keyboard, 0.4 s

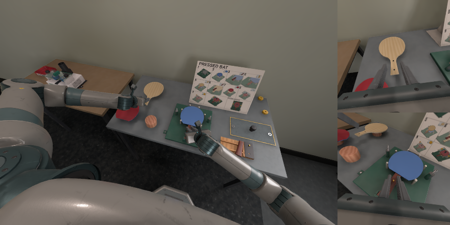R 133 677 396, -14 68 72, 98 0 19, 19. L -175 634 617, 22 65 73, 96 -1 -28, 49. Base. Camera 1564, 0 79 61, 100 0 0

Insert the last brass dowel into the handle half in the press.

R> d2 r22 s1
